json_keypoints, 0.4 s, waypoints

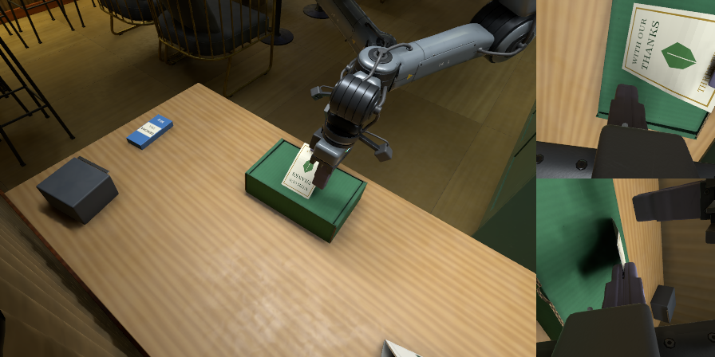R 250 11 144, 87 -2 -50, 50 -1 87, 0. L 328 61 139, 11 -7 -99, -99 1 -12, 0. Base. Camera 775 205 678, -55 -34 -77, -57 82 5
{"right": {"points": [146.0, 13.3, 203.5, 244.9, 11.2, 134.9, 255.0, 11.0, 152.5]}, "left": {"points": [314.2, 69.3, 258.2, 318.0, 61.3, 138.1, 337.9, 61.1, 140.4]}, "base": [0.0, 0.0, 0.000]}

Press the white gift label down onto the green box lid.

{"right": {"points": [132.5, 11.6, 167.0, 231.5, 9.6, 98.6, 241.5, 9.4, 115.9]}, "left": {"points": [308.8, 20.6, 231.7, 312.7, 12.6, 111.6, 332.5, 12.4, 114.0]}}
